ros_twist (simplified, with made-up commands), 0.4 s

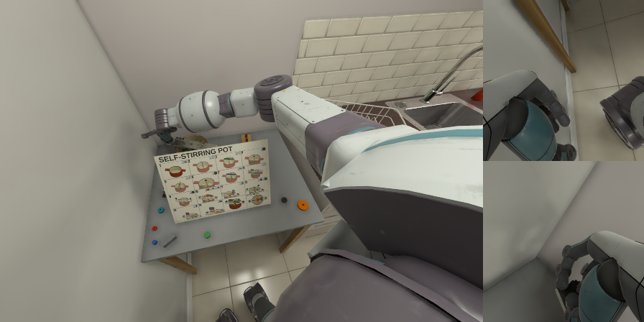R 860 -109 888, 4 1 -100, 100 -8 4, 0, tips 13 50 133, 36 67 134, 9 55 92. L 79 221 561, -45 -1 -89, -89 0 45, 30, tips 21 -33 153, 30 -83 154, 6 -83 155. Base. Head -36 51. Camera 104 -45 1532, 51 -37 -78, -59 -81 0

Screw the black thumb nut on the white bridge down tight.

right_twist: {linear: {x: 0.000, y: 0.000, z: 0.000}, angular: {x: 0.00, y: 0.00, z: 0.00}}
right_gripper: {position: 0.000}
right_thumb: {thumb_x: 0.014, thumb_y: -0.009, thumb_z: 0.001}
right_index: {index_x: -0.011, index_y: 0.011, index_z: -0.001}
right_middle: {middle_x: 0.000, middle_y: 0.000, middle_z: 0.000}
left_twist: {linear: {x: 0.000, y: 0.000, z: 0.000}, angular: {x: 0.00, y: 0.00, z: 0.00}}
left_gripper: {position: 0.030}
left_thumb: {thumb_x: 0.000, thumb_y: 0.000, thumb_z: 0.000}
left_index: {index_x: 0.000, index_y: 0.000, index_z: 0.000}
left_middle: {middle_x: 0.000, middle_y: 0.000, middle_z: 0.000}
cmd_vel: {linear: {x: 0.000, y: 0.000}, angular: {z: 0.000}}
head: {pan: 0.00, tilt: 0.00}
